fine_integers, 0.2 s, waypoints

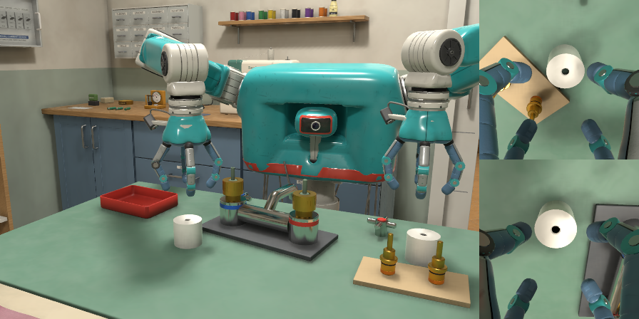R 579 -133 117, -1 0 -100, -55 84 0, 65, tips 0 -39 123, 39 0 123, 0 39 123, -39 0 123. L 504 260 133, 0 0 -100, -100 -1 0, 65, tips 0 39 123, 39 0 123, 0 -39 123, -39 0 123. Base. Camera 1262 229 338, -91 -35 -23, -36 93 0
57909,-13262,11658,8924,-30064,-9,6464,0,-3917,12326,3909,0,12313,0,3888,12300,-3909,0,12328,50422,26007,13286,-22277,22077,4,6508,0,3948,12296,3893,0,12281,0,-3901,12295,-3929,0,12319,0,0,0

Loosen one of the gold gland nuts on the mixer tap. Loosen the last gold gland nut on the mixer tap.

56197,-12452,15202,7734,-30382,-16,6551,0,-3951,12329,3971,0,12316,0,3987,12305,-3974,0,12331,50662,21995,16334,-21096,23218,10,6559,0,4003,12298,3988,0,12281,0,-4006,12298,-3935,0,12325,-9,0,-5
